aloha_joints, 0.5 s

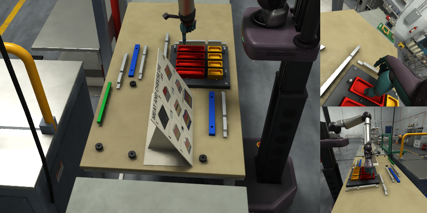R joints -2 74 -36 106 -134 2 -144, 399 -300 950, -1 0 -100, 0 -100 0, 51, tips 15 2 125, 15 92 125, 6 44 74, -10 40 66, -21 39 59. Torso joints 932. Base. Camera 342 1354 2058, 9 -71 -70, -100 -9 -3
[-0.038, 1.291, -0.636, 1.854, -2.331, 0.042, -2.515, 0.53, 0.015, 0.002, 0.125, 0.015, 0.092, 0.125, 0.006, 0.044, 0.074, -0.010, 0.040, 0.066, -0.021, 0.039, 0.059, 0.932, 0.000, 0.000, 0.000]

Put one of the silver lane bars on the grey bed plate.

[0.043, 1.503, -0.846, 1.408, -2.332, -0.273, -2.446, 0.53, 0.015, 0.002, 0.124, 0.015, 0.092, 0.125, 0.006, 0.044, 0.074, -0.010, 0.040, 0.066, -0.022, 0.040, 0.059, 0.932, 0.000, 0.000, 0.000]
